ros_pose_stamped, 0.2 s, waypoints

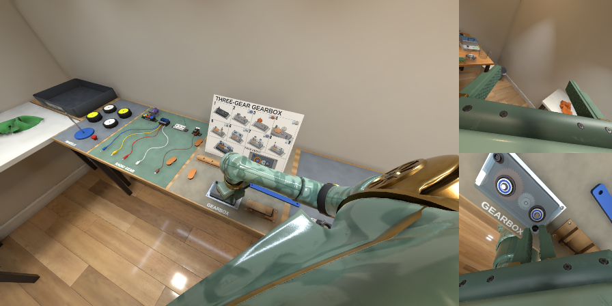R 331 -196 60, -1 1 -100, 0 -100 -1, 13. L 222 634 609, 32 95 -7, 91 -28 29, 110. Base. Head -31 48. Camera 106 -41 639, 57 -34 -75, -52 -85 0
right_pose: {position: {x: 0.3310, y: -0.1958, z: 0.0599}, orientation: {x: -1.000, y: -0.002, z: 0.005, w: 0.007}}
right_gripper: {position: 0.0130}
left_pose: {position: {x: 0.2216, y: 0.6344, z: 0.6094}, orientation: {x: -0.525, y: -0.510, z: -0.606, w: 0.313}}
left_gripper: {position: 0.1100}
base: {forward: 0.0000, left: 0.0000, turn_left: 0.000}
head: {pan: -0.546, tilt: 0.846}

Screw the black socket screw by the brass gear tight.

right_pose: {position: {x: 0.3303, y: -0.1976, z: 0.0606}, orientation: {x: -0.983, y: -0.183, z: 0.001, w: 0.006}}
left_pose: {position: {x: 0.2216, y: 0.6344, z: 0.6097}, orientation: {x: -0.525, y: -0.510, z: -0.606, w: 0.313}}
base: {forward: 0.0001, left: 0.0000, turn_left: 0.000}
head: {pan: -0.544, tilt: 0.846}
